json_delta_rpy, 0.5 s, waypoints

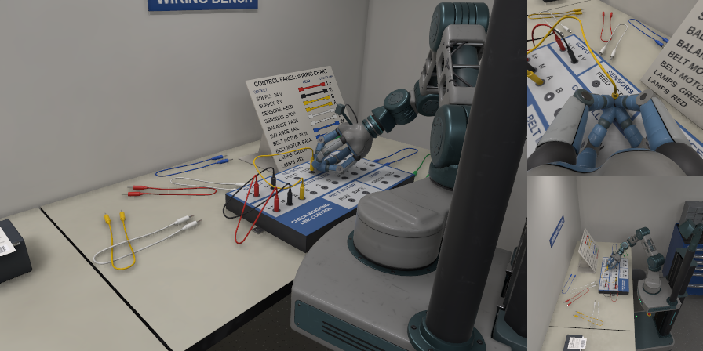R 382 -336 890, 65 43 -63, 7 -86 -51, 5, tips 0 -14 156, 13 0 155, 0 10 153, -9 0 153. Base. Camera -93 601 1317, 53 -75 -41, -82 -58 0

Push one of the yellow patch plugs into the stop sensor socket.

{"arm": {"position": {"x": 0.2, "y": 0.7, "z": -2.7}, "rotation": {"roll": -0.8, "pitch": 1.8, "yaw": 0.0}, "grip": 0.00, "thumb": {"thumb_x": 0.0, "thumb_y": 24.1, "thumb_z": -16.1}, "index": {"index_x": -35.0, "index_y": 0.0, "index_z": -28.0}, "middle": {"middle_x": 0.0, "middle_y": -30.6, "middle_z": -24.2}, "ring": {"ring_x": 29.6, "ring_y": 0.0, "ring_z": -24.5}}}
